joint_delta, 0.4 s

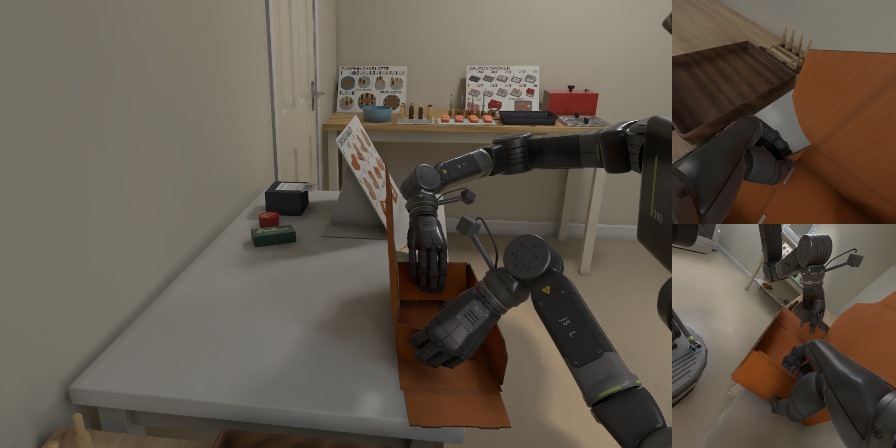R joints 78 47 -82 93 -58 60 113, 457 -111 838, -3 20 -98, -14 97 21, 40, tips 15 20 124, 21 75 125, 4 76 125, -13 73 121, -27 75 109. L joints 34 30 -40 128 8 -100 123, 486 130 854, 47 -51 -72, -52 -82 24, 0, tips 15 -41 124, 21 -53 124, 3 -54 125, -13 -52 122, -28 -51 109. Torso joints 232. Base. Camera 500 881 1330, 15 -93 -35, -99 -15 -1

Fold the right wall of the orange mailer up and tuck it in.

R525489470512445501547487t501508499i500493500m500496499r500496500l500497500 L495501505497514505500500t504460476i499520489m502511495r501506498l500500500 B500500500
